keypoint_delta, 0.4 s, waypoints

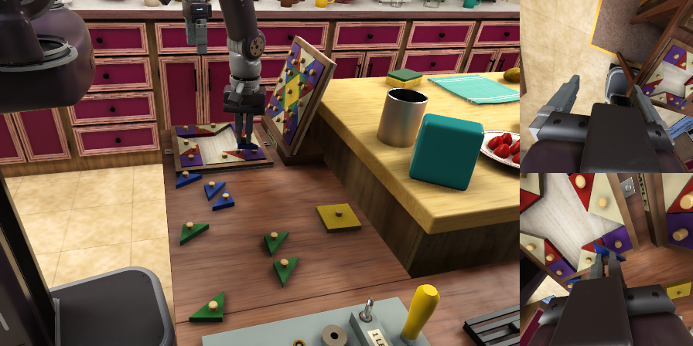R -18 430 801, 0 100 -1, 100 0 -2, 12. L -174 305 1134, 1 100 0, 42 0 -91, 94. Base. Camera 502, 3 55 83, 100 -5 0

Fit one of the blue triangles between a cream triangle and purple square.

R500506548513500497488499506 L502500500496500499496500499 B500500500
